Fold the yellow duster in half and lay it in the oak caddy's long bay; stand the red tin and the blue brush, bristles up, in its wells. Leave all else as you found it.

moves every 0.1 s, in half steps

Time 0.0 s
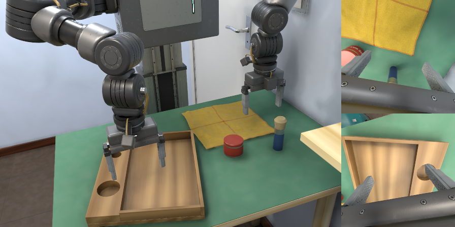C529 R474619396500600500405500470110e424527423 L568624469501600500595499530110e600502477

hold
L500498500
L500494500
Re502496500 L500490500e500490500
Re502494498 L500484502e500484498
R500502500e504492498 L500478500e500478498
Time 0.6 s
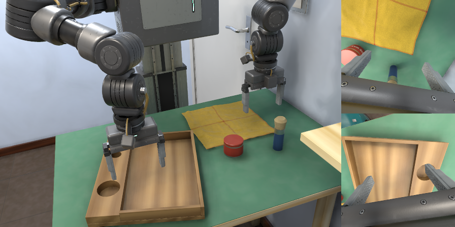C529 R474619396500600500404500470110e425526423 L568622469501600500595499530110e601500477

Re504492498 L498474500e500474498
Re504490500 L498470500e500470500
Re504488500 L500466502e500466500
Re506488500 L500462502e500462500
Re506484500 L500460500e500460500
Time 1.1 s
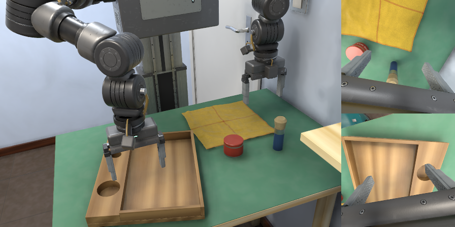C529 R474619396500600500405500470110e426523422 L568613469501600500595499530110e600491477

Re506486500 L500458500e500458500
Re506486500 L500456500e500456500
Re508486502 L500454500e500456500
Re508484502 L500454500e500456500
Re510484502 L500456500e500456500
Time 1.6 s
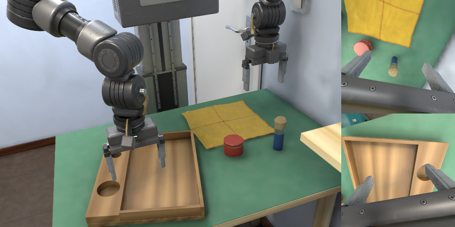C529 R474619396500600500405500470110e428520423 L568602469501600500595499530110e601480477

Re510486502 L500456500e500456500
Re510486504 L500458500e500458500
R500498500e510486504 L500460500e500460498
Re510486504 L500464502e500464498
Re508488504 L500468502e500466500
